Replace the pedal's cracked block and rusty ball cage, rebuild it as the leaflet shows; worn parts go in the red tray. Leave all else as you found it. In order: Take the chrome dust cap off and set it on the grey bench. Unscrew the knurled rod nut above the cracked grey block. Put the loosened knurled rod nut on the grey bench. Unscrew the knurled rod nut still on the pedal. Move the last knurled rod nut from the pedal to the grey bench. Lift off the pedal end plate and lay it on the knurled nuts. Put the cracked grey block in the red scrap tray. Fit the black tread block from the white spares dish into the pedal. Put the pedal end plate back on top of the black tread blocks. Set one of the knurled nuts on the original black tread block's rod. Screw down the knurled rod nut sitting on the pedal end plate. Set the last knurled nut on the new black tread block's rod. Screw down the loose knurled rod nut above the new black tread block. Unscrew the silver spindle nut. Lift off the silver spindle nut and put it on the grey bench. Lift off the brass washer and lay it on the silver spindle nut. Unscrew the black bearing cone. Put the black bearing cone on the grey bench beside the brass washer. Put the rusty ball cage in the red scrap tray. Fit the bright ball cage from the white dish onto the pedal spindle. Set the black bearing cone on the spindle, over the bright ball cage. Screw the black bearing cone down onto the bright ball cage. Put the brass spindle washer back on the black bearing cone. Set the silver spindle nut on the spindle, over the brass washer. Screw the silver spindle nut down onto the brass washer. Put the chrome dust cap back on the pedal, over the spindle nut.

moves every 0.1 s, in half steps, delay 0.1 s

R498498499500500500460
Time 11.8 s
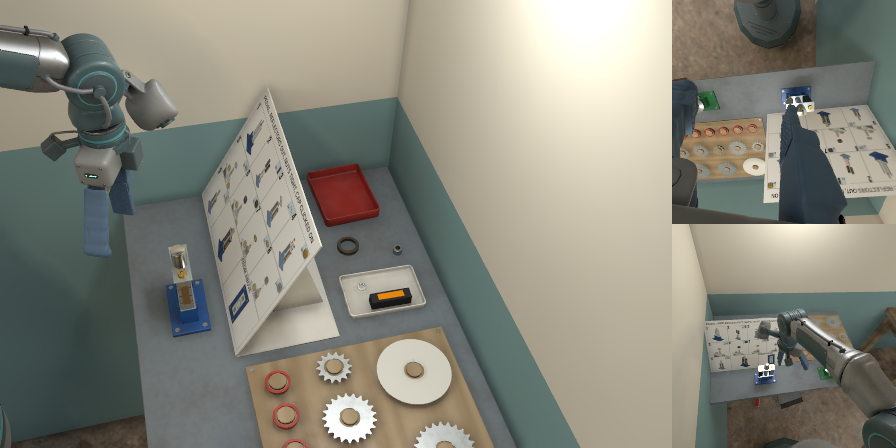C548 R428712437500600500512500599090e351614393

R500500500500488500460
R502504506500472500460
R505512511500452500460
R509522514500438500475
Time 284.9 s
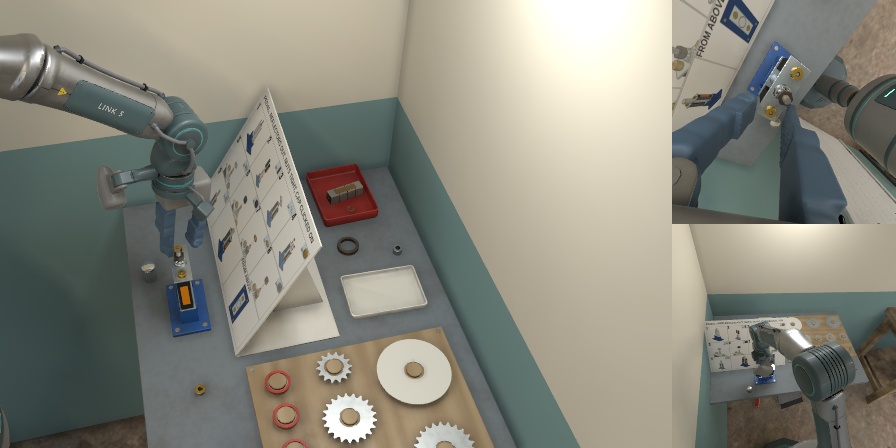C548 R437754456486598490418482445034e385633419

R535496456
R519498494
R485498540
R462498568
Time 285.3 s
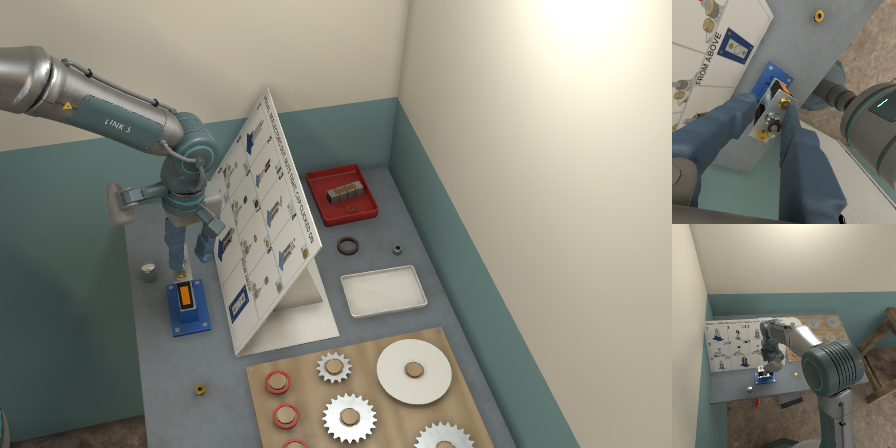C548 R442754447485598490418482445034e387634416

R465498557
R481498514
R510498465
R532496440
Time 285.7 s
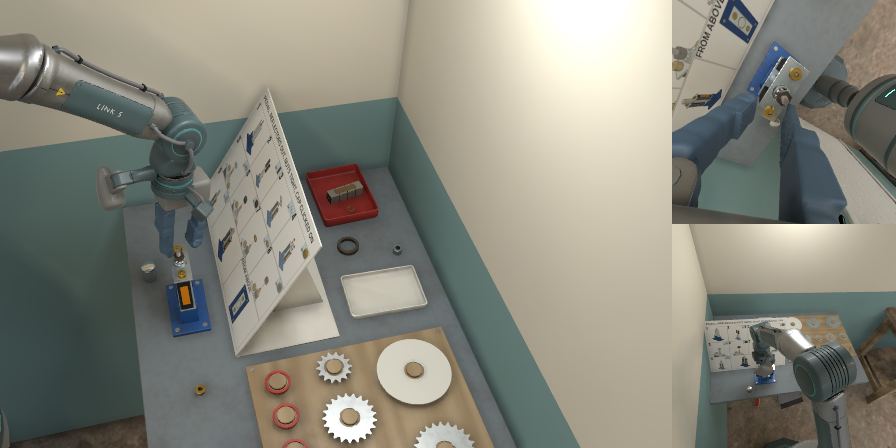C548 R437754455486598490418483445034e384633419

R535496456
R517498495
R485498540
R464498567
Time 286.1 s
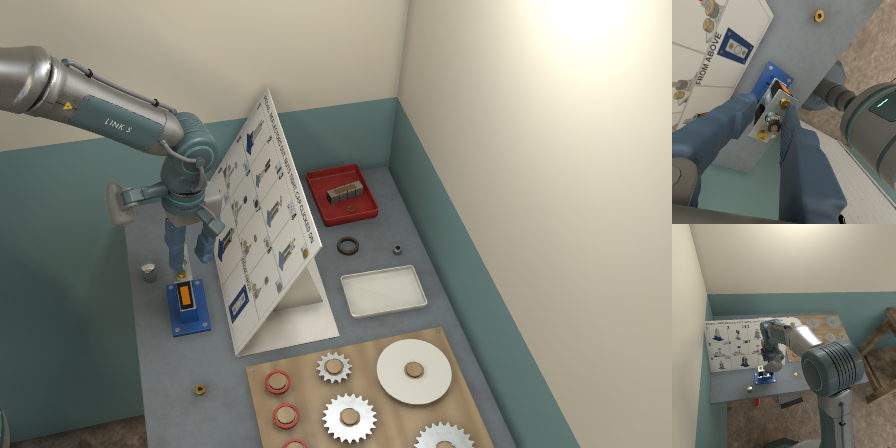C548 R442754448485598490418482445034e387634416

R465498557
R482498516
R510498464
R531494436
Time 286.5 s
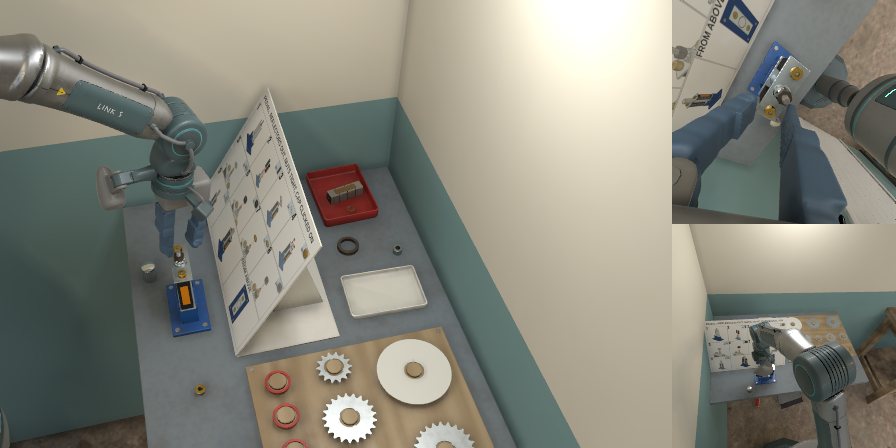C548 R437754456486598490418483445034e384633419

R526496450
hold
R496498501
R496496501
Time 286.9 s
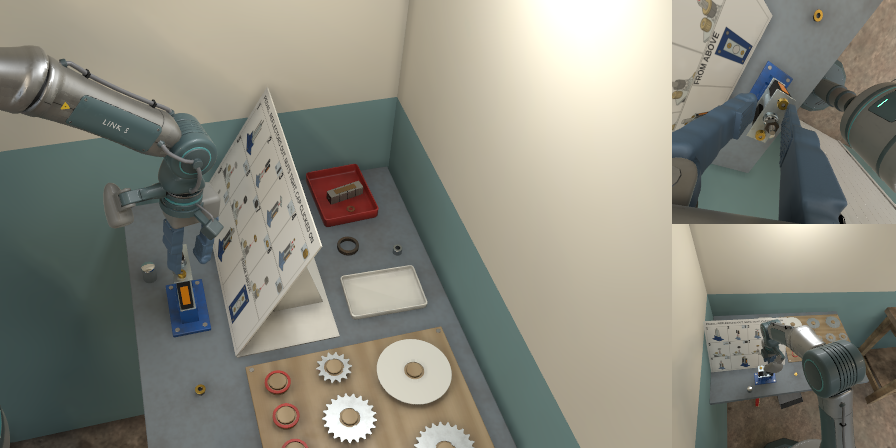C548 R442754447486599491418483445034e386633415

hold
hold
hold
R499496496
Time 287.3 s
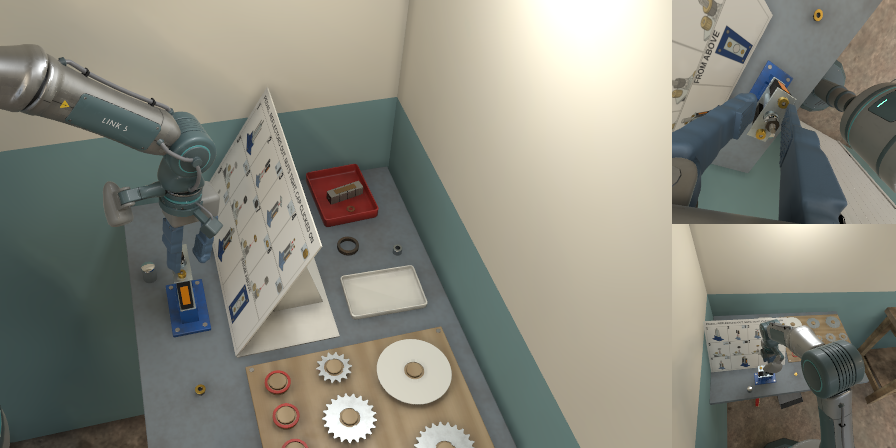C548 R442754447486599491418483445034e386633415

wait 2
R498498499
hold
R501498502
R507500508
